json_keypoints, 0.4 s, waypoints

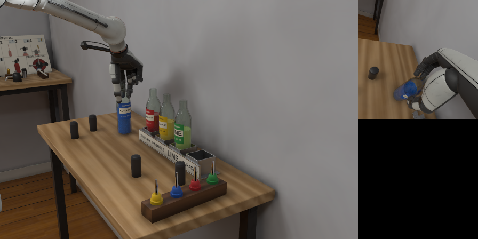R 694 214 155, -1 -1 -100, 68 74 -1, 61, tips 21 24 176, 33 107 178, 9 107 178, -14 57 94, -30 55 84. Base. Camera 91 -1099 507, 53 80 -30, 83 -55 -1
{"arm": {"points": [694.5, 215.2, 274.7, 666.4, 184.4, 155.0, 721.2, 244.3, 154.3], "thumb": [21.3, 24.4, 176.5], "index": [33.5, 106.9, 178.1], "middle": [8.6, 106.9, 177.9], "ring": [-14.4, 57.1, 93.6], "little": [-30.4, 55.2, 84.4]}, "base": [0.0, 0.0, 0.000]}

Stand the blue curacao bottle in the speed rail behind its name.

{"arm": {"points": [694.2, 215.4, 257.0, 669.7, 188.3, 137.3, 717.8, 240.8, 136.8], "thumb": [21.4, 30.7, 176.5], "index": [33.6, 99.0, 178.1], "middle": [9.0, 104.9, 177.9], "ring": [-14.5, 57.2, 93.5], "little": [-29.9, 55.0, 84.4]}, "base": [-0.1, 0.2, 0.000]}
